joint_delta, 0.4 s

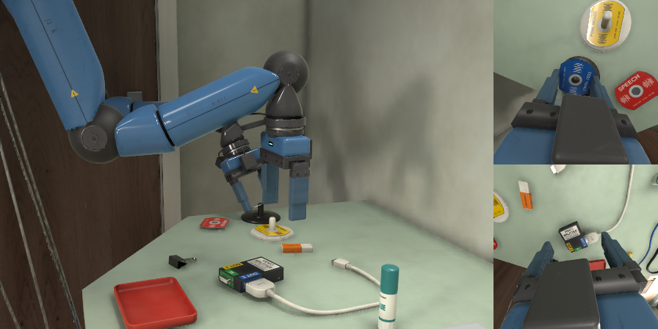R joints 18 13 101 0 -114 -18, 480 -348 139, 0 0 -100, 0 -100 0, 94. L joints -16 19 70 20 -67 -76, 589 -4 40, 27 -41 -87, -96 -9 -25, 60. Torso joints 746. Camera 69 -1167 405, 38 90 -21, 92 -39 0

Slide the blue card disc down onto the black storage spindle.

L464563439400416564497
